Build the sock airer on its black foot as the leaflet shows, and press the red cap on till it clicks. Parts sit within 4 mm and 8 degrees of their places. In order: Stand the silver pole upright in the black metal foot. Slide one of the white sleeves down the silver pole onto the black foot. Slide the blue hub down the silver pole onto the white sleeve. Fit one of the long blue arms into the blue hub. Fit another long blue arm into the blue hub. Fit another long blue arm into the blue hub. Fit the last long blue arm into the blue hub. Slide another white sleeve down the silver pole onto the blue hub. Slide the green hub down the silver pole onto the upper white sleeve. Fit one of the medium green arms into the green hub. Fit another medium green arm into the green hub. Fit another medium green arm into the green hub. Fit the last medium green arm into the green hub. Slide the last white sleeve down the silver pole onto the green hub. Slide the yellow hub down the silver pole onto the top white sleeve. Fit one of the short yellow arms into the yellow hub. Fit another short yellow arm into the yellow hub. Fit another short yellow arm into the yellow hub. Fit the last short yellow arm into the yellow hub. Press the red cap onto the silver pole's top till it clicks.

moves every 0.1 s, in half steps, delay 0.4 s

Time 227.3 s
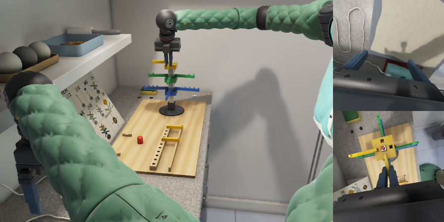C524 R500593597504596527599500483007e618544624 L439602378500600500487500401110e523562284

R503488497
R501478496e484494499
R501460490501498501500e480494498
R501440482501492501500
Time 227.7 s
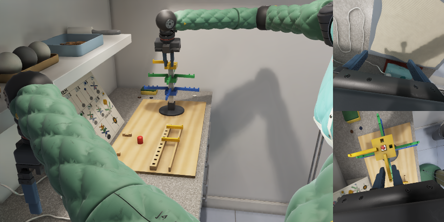C524 R501593597504596527599500483020e618544624 L439602378500600500487500401110e523562284

R502444469500484500500
R504462459500476500500
R503488448500468500500
R503512436500460500500
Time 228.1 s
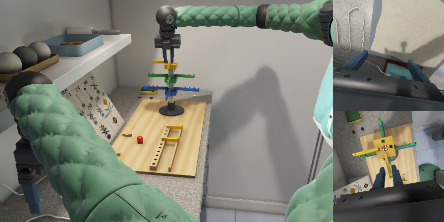C524 R500588596503596527599501485020e618542624 L439602378500600500487500401110e523562284

R504536429500454500500
R507554423500448500500
R507570418500444500500
R507578415500444500500
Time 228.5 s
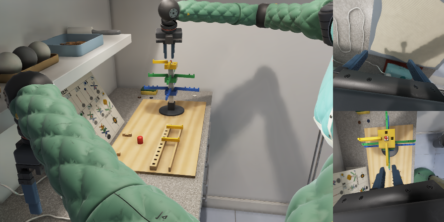C524 R501582586498596528600501506020e617542624 L439602378500600500487500401110e523562284

R506580414500446500500e473526493
R507580409500444500500
R507576407500444500500
R508570405497446500500
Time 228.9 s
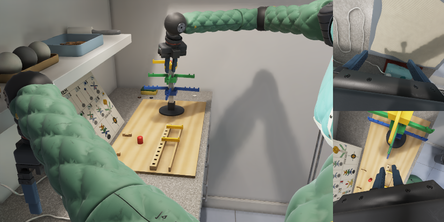C524 R501596570488596525590500543020e616545623 L439602378500600500487500401110e523562284

R510566404497448500500
R511566402500446500500
R508566411500452500500e450542480
R507562426500460500500e456534482
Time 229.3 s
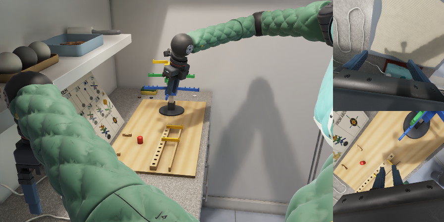C524 R503613551479596518565500576020e612550622 L439602378500600500487500401110e523561284

R507560440500468500500
R506554453499476501500
R505542472499484501500
R504530484
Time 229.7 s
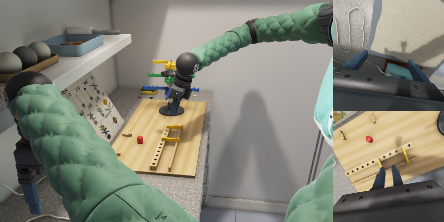C524 R504628531474596509532500595020e605558619 L439602378500600500487500401110e523562284

R503516494500498500500
hold
R501498501
hold
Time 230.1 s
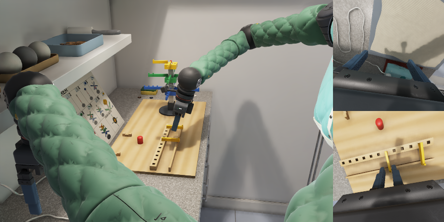C524 R505639523473596504516500599020e600564616 L438602378500600500487500401110e523562284

hold
hold
hold
hold
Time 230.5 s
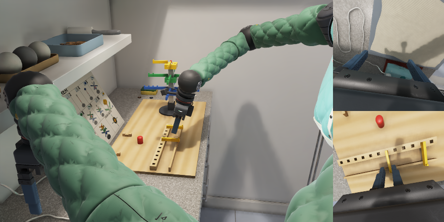C524 R505641523473596504516500599020e600566616 L439602378500600500487500401110e523562284

R501498501
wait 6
R499510499
R496526499
R492536500
R492536500501500501500
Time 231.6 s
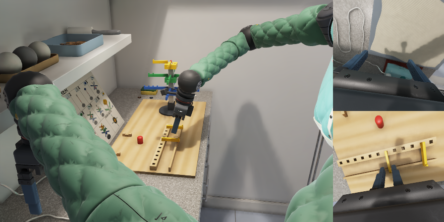C524 R505641523473596504516500599020e600566616 L439602378500600500487500401110e523562284

R494530500
R496520499500500500480
R499510499
hold
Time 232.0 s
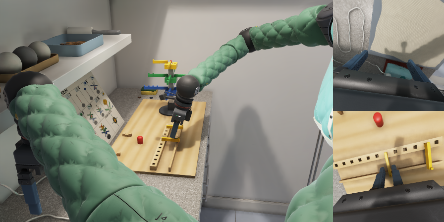C524 R503647523473596504516500599020e599568615 L439602378500600500487500401110e523562284

hold
R503496500
R503486500
R503472500
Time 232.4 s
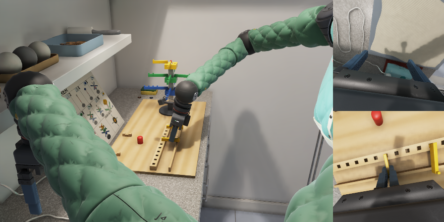C524 R502651523473596504516500599007e598570614 L439602378500600500487500401110e523562284

R503452503e493480504
R503434508e497470509
R507426521
R513428535
R516428552
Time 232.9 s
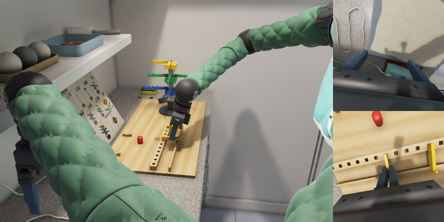C524 R502649523473596504516500599007e598570614 L438602378500600500487500401110e523562284

R520430566
R524432576
R526432586
R526430591
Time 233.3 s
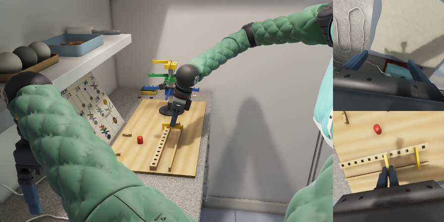C524 R503637527473596504516500599007e603561618 L438602378500600500487500401110e523562284

R527430593
R527432590
R527430593
R527430590
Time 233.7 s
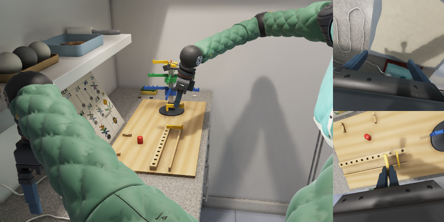C524 R508620544473596504516500599007e619550623 L439602378500600500487500401110e523562284

R527430593
R527430593
R526432589
R526436589
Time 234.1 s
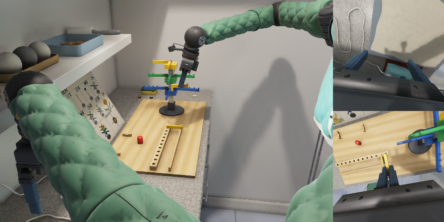C524 R513607563473596504516500599007e637538626 L439602378500600500487500401110e523562284

R524442587
R520462575
R514482561e511502500
R509498545e500506500
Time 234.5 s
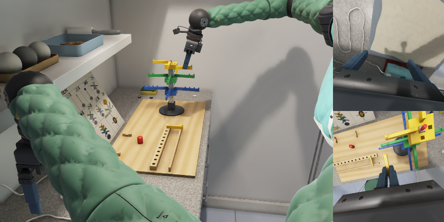C524 R519591586473596504516500599007e653530625 L439602378500600500487500401110e523562284

R505508535e497508503
R502516518
R499512504501500501500
R500506497
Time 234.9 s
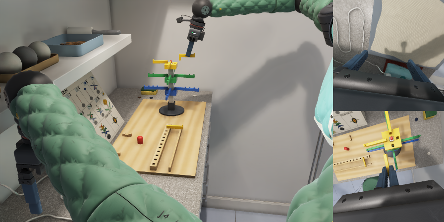C524 R523583603473596504516500599007e662526624 L439602378500600500487500401110e523562284

hold
hold
hold
hold
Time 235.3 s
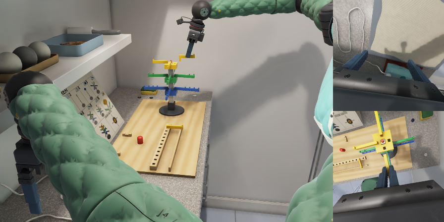C524 R523586608473596504516500599007e663526623 L438602379500600500487500401110e523562284

hold
hold
R501496496
hold
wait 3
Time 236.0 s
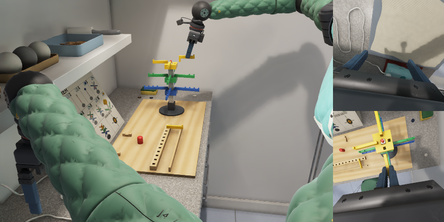C524 R522587608473596505516500599007e663526623 L439602379500600500487500401110e523562284

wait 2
R500496497
R497498497
R493498499
R490498499
R490496499
R492496500
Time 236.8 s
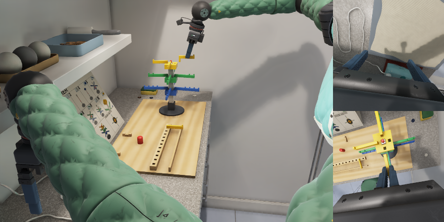C524 R522587608473596504516500599007e663526624 L439602378500600500487500401110e523562284

R493496499
R493496499
R493496499
R492498500
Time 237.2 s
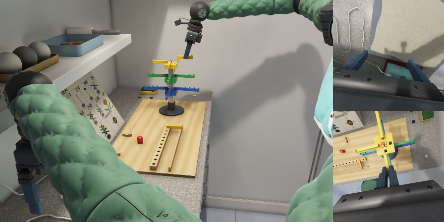C524 R520587608473596504516500599007e661527624 L439602378500600500487500401110e523562284

R493500499
R497504497
R500506497
R503506497
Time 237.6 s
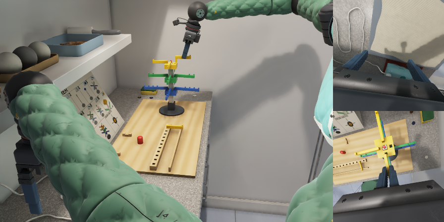C524 R518587608473596505516500599007e659528624 L439602378500600500487500401110e523562284

R503506497
R503508497
R503508497
R503508497
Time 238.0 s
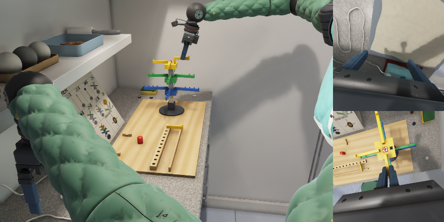C524 R517588609473596504516500599007e657528625 L438602378500600500487500401110e523562284

R503508497499500499500
R501508499
R501504499
hold
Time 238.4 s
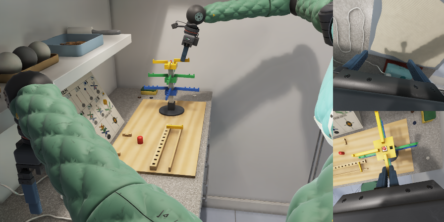C524 R517591608473596505516500599007e657528625 L439602378500600500487500401110e523562284

hold
hold
R503498497500500500513
hold
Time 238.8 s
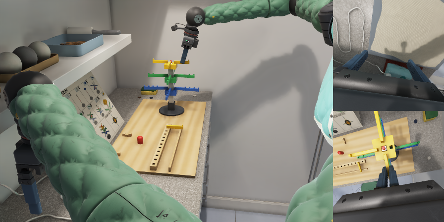C524 R516593609473596504516501599007e657529625 L439602378500600500487500401110e523562284

hold
hold
hold
R503486497
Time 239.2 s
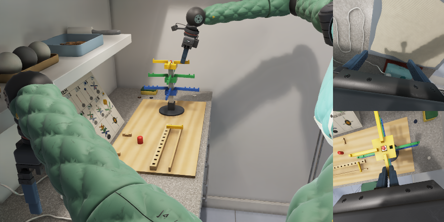C524 R517593608473596504516501599007e657529625 L439602378500600500487500401110e523562284

R503474497
R504470490
R504474476
R501484462
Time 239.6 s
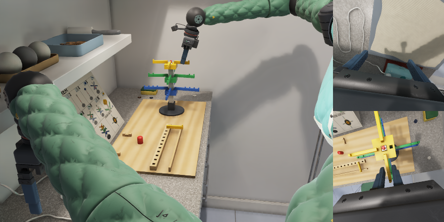C524 R517593608473596504516501599020e657529625 L439602379500600500487500401110e523562284

R498496453
R496514441
R493532427
R490554418
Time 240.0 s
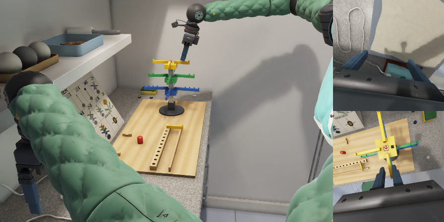C524 R517589607473596504516501599020e657528625 L439602378500600500487500401110e523562284

R490576412
R491586411
R490588410501500501500
R490584410
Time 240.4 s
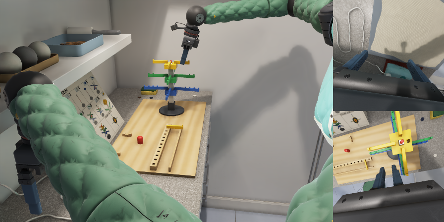C524 R516592594473596504516501599020e653530625 L439602378500600500487500401110e523562284

R490580407
R491578417
R493578429e428548491
R495572442
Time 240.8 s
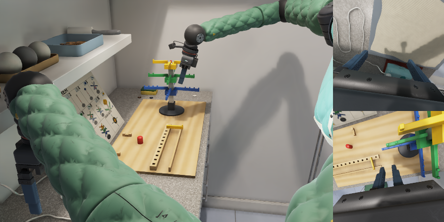C524 R513610576473596504516500599020e642537626 L438602378500600500487500401110e523562284

R494562455
R500548472
R501534484
R503516494
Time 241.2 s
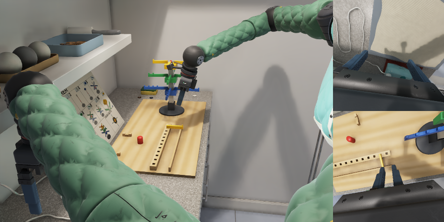C524 R511629558473596505516500599020e628546625 L438602378500600500487500401110e523562284

hold
hold
R501496499
hold
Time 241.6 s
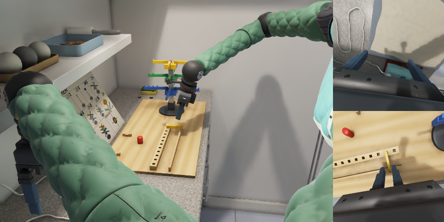C524 R510640552473596504516500599020e622552623 L438602379500600500487500401110e523562284

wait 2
R499512499
R493526499
R490534499
R492534500
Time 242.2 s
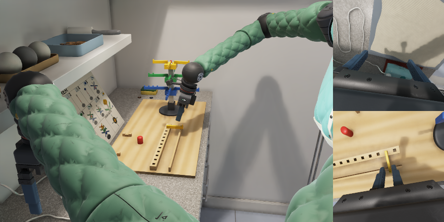C524 R510641552473596504516500599020e621553623 L439602378500600500487500401110e523562284

R494530500
R496520499500500500480
R499510499
hold
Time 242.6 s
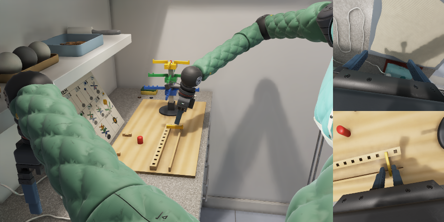C524 R508646552473596504516500599020e619555623 L439602378500600500487500401110e523562284

hold
R503494497
R503484497
R501468499
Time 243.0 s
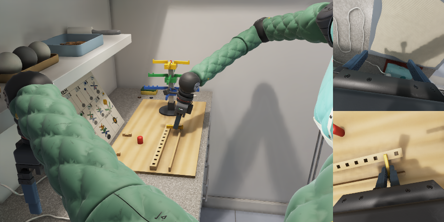C524 R507652552473596504516500599007e617558622 L438602379500600500487500401110e523562284

R501446501501498501500
R501424504501494501500
R502404507500488500500
R502396513500482500500e513460507
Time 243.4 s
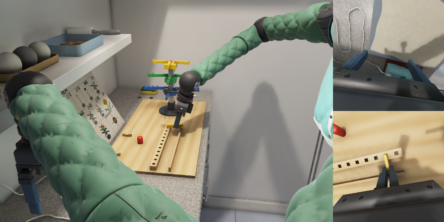C524 R507650552473596504516500599007e618557622 L439602378500600500487500401110e523562284

R500388520500476500500
R500382525500470500500
R502384532500464500500
R501382540500460500500
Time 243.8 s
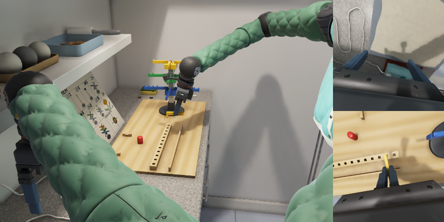C524 R507633554472596503510500600007e622552623 L439602378500600500487500401110e523562284

R499382541500458500500
R502384541500456500500
R502394547500454500500
R501406554500452500500
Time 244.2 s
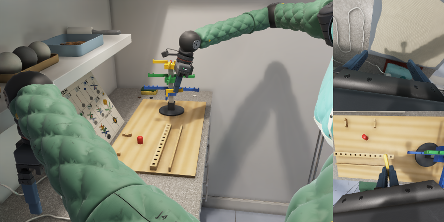C524 R507609560472596496486500599007e630542625 L439602378500600500487500401110e523562284

R501430568500452500500
R501456576500454500500
R503478589501454499500
R502488602503452500500
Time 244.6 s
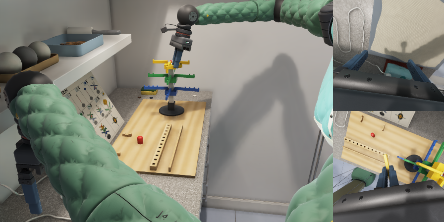C524 R506585571475596487454500589007e637536626 L439602378500600500487500401110e523562284

R502496607501452501500
R503500615501454501500
R505504616500456500500
R503506609500458500500
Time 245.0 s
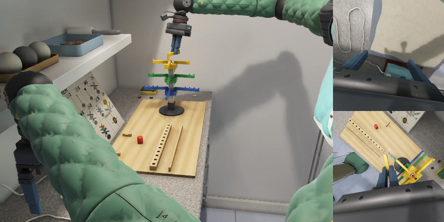C524 R506577589482596479426500567007e641533626 L439602379500600500487500401110e523562284

R502512590503464500500
R500518569503470500500e460510501
R501524551503478500500
R502524538501484501500
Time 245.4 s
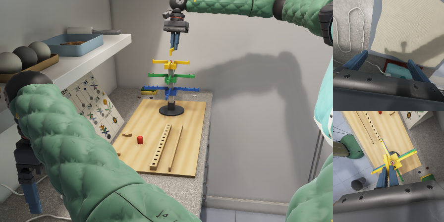C524 R506578614489596473408501539007e640534626 L439602378500600500487500401110e523562284

R503524517501490501500
R501516501
R500508494
hold
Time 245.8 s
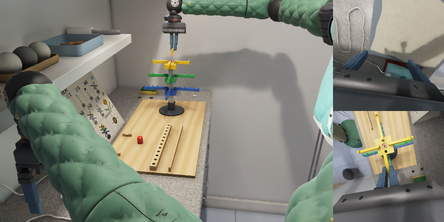C524 R506583629495596472402500519007e636535626 L438602379500600500487500401110e523561284

hold
R503494497
hold
hold
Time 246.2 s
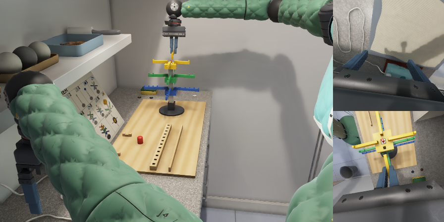C524 R506587631495596473401500516007e635536626 L439602378500600500487500401110e523561284

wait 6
R503494494
R501496490
R501496487
R501496484
R503496486
R501496487
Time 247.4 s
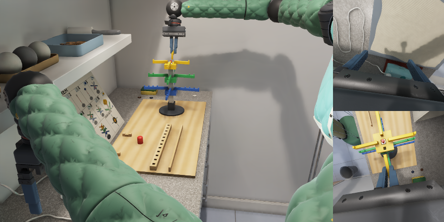C524 R506587630495596473401500516007e635536626 L439602378500600500487500401110e523561284

R500496489
R500498486
R500498486
R501498487
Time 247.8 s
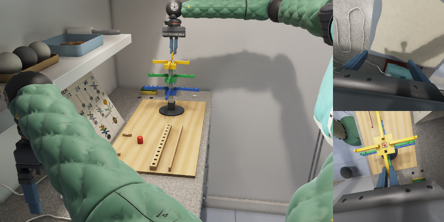C524 R506587628495596473401500516007e635536626 L439602378500600500487500401110e523561284

R501498487
R503502491
R501506496
R503508497
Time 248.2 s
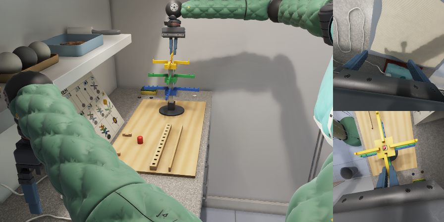C524 R505587625495596473401500516007e635536626 L439602378500600500487500401110e523561284

R503506497
R503506497
R503506497501500499500
R503508497
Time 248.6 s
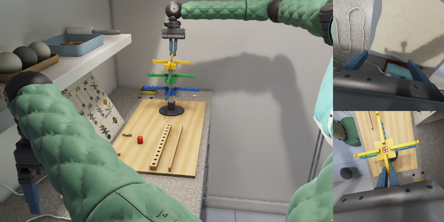C524 R505588624495596473401500516007e635536626 L439602378500600500487500401110e523561284

R501508496
R500506497
R501504499
hold
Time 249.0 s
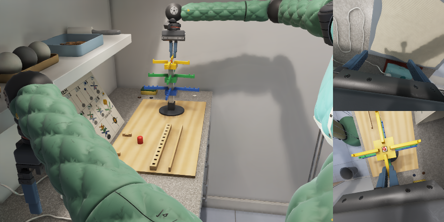C524 R505591624496596473401500516007e635536626 L439602378500600500487500401110e523561284

hold
hold
R503496497500500500513
hold
